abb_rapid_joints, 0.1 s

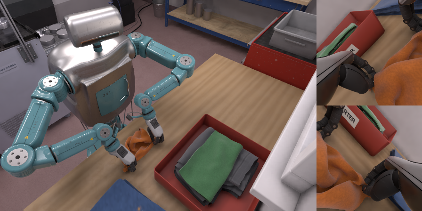R joints 88 57 -98 135 34 -74 83, 453 -188 15, -1 0 -100, 100 9 -1, 2, tips 17 41 121, 20 58 124, 4 58 124. L joints 98 14 -104 115 46 -85 104, 454 -11 18, -5 0 -100, -100 8 5, 0, tips 20 -41 123, 27 -57 125, 4 -54 124. Torso joints 211. Base. Camera 821 -411 867, -44 51 -74, 75 66 0
T_ROB_R: MoveAbsJ [88.5,57.1,-97.8,135.3,33.9,-74.5,82.7], vmax, fine, tool0;
T_ROB_R: g_MoveTo 1.7;
T_ROB_R: Set_thumb [16.5,41.4,121.5];
T_ROB_R: Set_index [20.5,58.3,124.1];
T_ROB_R: Set_middle [3.8,57.9,123.5];
T_ROB_L: MoveAbsJ [98.1,13.6,-103.8,115.3,45.5,-85.0,103.8], vmax, fine, tool0;
T_ROB_L: g_MoveTo 0.0;
T_ROB_L: Set_thumb [20.2,-41.3,122.9];
T_ROB_L: Set_index [26.6,-56.9,125.5];
T_ROB_L: Set_middle [3.6,-54.4,123.9];
Set_torso [210.6];
Set_base [0.0,0.0,0.0];

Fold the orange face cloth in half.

T_ROB_R: MoveAbsJ [88.3,57.3,-98.0,135.6,33.6,-74.5,82.8], vmax, fine, tool0;
T_ROB_R: g_MoveTo 0.0;
T_ROB_R: Set_thumb [18.1,59.5,113.5];
T_ROB_R: Set_index [20.0,41.8,117.6];
T_ROB_R: Set_middle [5.0,52.3,120.9];
T_ROB_L: MoveAbsJ [98.0,13.6,-103.8,115.3,45.5,-84.9,103.8], vmax, fine, tool0;
T_ROB_L: Set_thumb [19.1,-66.2,110.8];
T_ROB_L: Set_index [20.1,-38.1,116.9];
T_ROB_L: Set_middle [4.3,-47.5,120.6];
Set_base [-0.1,0.2,0.0];
